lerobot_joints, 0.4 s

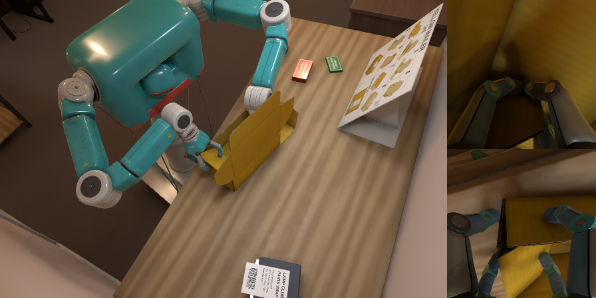R joints 69 44 -56 123 69 -95 42, 416 -112 60, 24 13 -96, 69 68 26, 68, tips 0 -40 123, 42 0 123, 0 41 123, -42 0 123. L joints 94 34 -88 87 -91 73 -40, 511 76 16, 11 0 -99, -38 -92 -4, 4, tips 0 8 123, 6 0 121, 0 -10 122, -7 0 123. Torso joints 326. Base. Camera 890 -416 939, -43 34 -83, 75 66 -12
{"right_j1.pos": 69.5, "right_j2.pos": 44.4, "right_j3.pos": -55.7, "right_j4.pos": 122.6, "right_j5.pos": 69.0, "right_j6.pos": -94.6, "right_j7.pos": 42.1, "right_grip.pos": 54, "right_thumb_x.pos": 0.0, "right_thumb_y.pos": -40.5, "right_thumb_z.pos": 122.5, "right_index_x.pos": 41.7, "right_index_y.pos": 0.0, "right_index_z.pos": 122.8, "right_middle_x.pos": 0.0, "right_middle_y.pos": 40.6, "right_middle_z.pos": 122.9, "right_ring_x.pos": -42.3, "right_ring_y.pos": 0.0, "right_ring_z.pos": 122.9, "left_j1.pos": 94.1, "left_j2.pos": 34.1, "left_j3.pos": -88.2, "left_j4.pos": 86.6, "left_j5.pos": -90.9, "left_j6.pos": 73.3, "left_j7.pos": -40.5, "left_grip.pos": 3, "left_thumb_x.pos": 0.0, "left_thumb_y.pos": 7.5, "left_thumb_z.pos": 123.1, "left_index_x.pos": 6.2, "left_index_y.pos": 0.0, "left_index_z.pos": 121.1, "left_middle_x.pos": 0.0, "left_middle_y.pos": -10.0, "left_middle_z.pos": 122.2, "left_ring_x.pos": -6.7, "left_ring_y.pos": 0.0, "left_ring_z.pos": 122.8, "t1.pos": 326.4, "forward.pos": 0.0, "left.pos": 0.0, "turn_left.pos": 0.0}

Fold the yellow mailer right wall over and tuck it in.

{"right_j1.pos": 71.8, "right_j2.pos": 41.4, "right_j3.pos": -58.6, "right_j4.pos": 118.2, "right_j5.pos": 73.1, "right_j6.pos": -100.3, "right_j7.pos": 42.8, "right_grip.pos": 37, "right_thumb_x.pos": 0.0, "right_thumb_y.pos": -33.7, "right_thumb_z.pos": 122.5, "right_index_x.pos": 33.0, "right_index_y.pos": 0.0, "right_index_z.pos": 121.8, "right_middle_x.pos": 0.0, "right_middle_y.pos": 31.6, "right_middle_z.pos": 121.9, "right_ring_x.pos": -33.3, "right_ring_y.pos": 0.0, "right_ring_z.pos": 121.9, "left_j1.pos": 93.0, "left_j2.pos": 33.4, "left_j3.pos": -88.5, "left_j4.pos": 85.4, "left_j5.pos": -90.7, "left_j6.pos": 72.7, "left_j7.pos": -41.8, "left_grip.pos": 0, "left_thumb_x.pos": 0.0, "left_thumb_y.pos": -9.5, "left_thumb_z.pos": 112.1, "left_index_x.pos": -13.8, "left_index_y.pos": 0.0, "left_index_z.pos": 107.3, "left_middle_x.pos": 0.0, "left_middle_y.pos": 13.9, "left_middle_z.pos": 106.4, "left_ring_x.pos": 17.1, "left_ring_y.pos": 0.0, "left_ring_z.pos": 105.9, "t1.pos": 325.7, "forward.pos": 0.1, "left.pos": 0.0, "turn_left.pos": 0.0}
